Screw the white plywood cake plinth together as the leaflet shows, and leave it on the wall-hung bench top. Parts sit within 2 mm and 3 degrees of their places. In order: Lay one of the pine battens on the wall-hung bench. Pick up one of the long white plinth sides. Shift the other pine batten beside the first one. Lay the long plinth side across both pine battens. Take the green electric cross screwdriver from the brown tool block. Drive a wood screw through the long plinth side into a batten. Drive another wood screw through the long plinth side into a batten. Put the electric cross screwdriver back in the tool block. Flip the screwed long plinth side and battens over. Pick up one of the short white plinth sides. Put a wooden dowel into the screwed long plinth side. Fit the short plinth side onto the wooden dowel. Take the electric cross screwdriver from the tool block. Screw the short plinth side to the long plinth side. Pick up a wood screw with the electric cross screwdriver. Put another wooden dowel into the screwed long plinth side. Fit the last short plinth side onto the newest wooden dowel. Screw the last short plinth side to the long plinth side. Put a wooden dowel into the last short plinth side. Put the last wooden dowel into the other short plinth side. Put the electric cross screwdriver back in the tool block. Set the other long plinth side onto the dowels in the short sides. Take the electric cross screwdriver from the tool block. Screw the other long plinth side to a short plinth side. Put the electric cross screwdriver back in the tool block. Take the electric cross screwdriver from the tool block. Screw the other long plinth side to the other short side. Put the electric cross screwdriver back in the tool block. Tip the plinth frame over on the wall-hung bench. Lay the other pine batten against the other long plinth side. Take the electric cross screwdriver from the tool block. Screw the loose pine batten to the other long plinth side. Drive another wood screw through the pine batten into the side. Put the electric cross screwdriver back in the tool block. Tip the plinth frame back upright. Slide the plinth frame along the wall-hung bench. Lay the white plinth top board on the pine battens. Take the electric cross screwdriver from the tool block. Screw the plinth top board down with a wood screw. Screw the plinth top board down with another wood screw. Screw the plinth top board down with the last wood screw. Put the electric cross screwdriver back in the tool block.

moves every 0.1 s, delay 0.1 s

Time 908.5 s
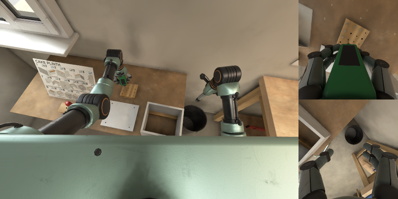C565 R576656330504599514578488561074t500454645i512545646m488545647e580625247 L455682372500600500598500519035t500527645i512475646m488475646e448607294

hold
hold
hold
hold
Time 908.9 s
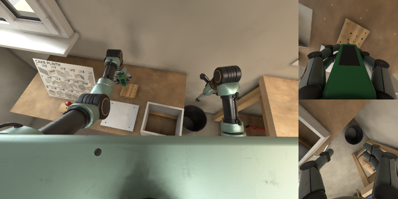C565 R576656330504599515578488561074t500454645i512545646m488545647e580625247 L455682371500600500598500518035t500527645i512475646m488475646e448607294

L499497498
L499493499
L499487500
L500482500
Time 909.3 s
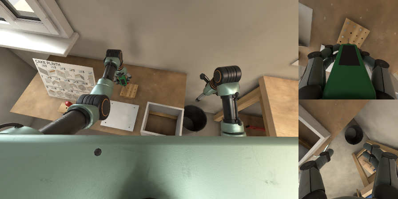C565 R576656330504599514578488561074t500454645i512545646m488545647e580625247 L455681371500600500598500518035t500527645i512475646m488475646e448608292

L500481499
L500482499
L500484500
L500487500
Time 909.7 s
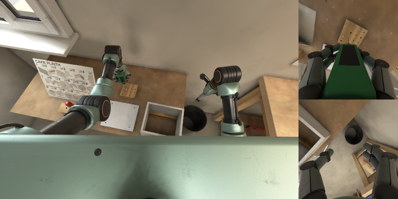C565 R576655330504599515578488561074t500454645i512545646m488545647e580625247 L455675371500600500598500518035t500527645i512475646m488475646e449609292

L499490500
L499493499
hold
hold
